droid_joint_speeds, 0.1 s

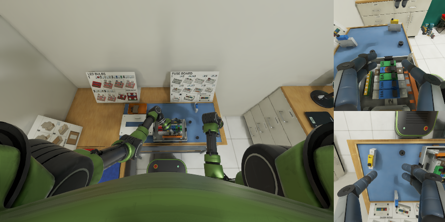R joints 5 -15 110 -39 -87 -101, 372 -317 179, 0 0 -100, -10 100 0, 54, tips 0 -36 145, 12 35 146, -12 35 147. L joints -18 14 51 51 -100 -20, 414 -97 123, 0 -85 -53, -99 8 -14, 54, tips 0 36 146, 12 -35 146, -12 -35 146. Torso joints 841. Base. Head 0 63. Camera 96 -1 1027, 45 0 -89, 0 -100 0

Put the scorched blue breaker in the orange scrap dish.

[0.00, 0.00, 0.00, 0.00, 0.00, 0.00, 0.57, 0.000, 0.000, 0.000, 0.000, 0.000, 0.000, 0.000, 0.000, 0.000, 0.01, 0.26, -0.75, -0.06, 0.30, -0.39, 0.57, 0.000, 0.000, 0.000, 0.000, 0.000, 0.000, 0.000, 0.000, 0.000, 0.000, 0.000, 0.000, 0.00, 0.00, 0.00]
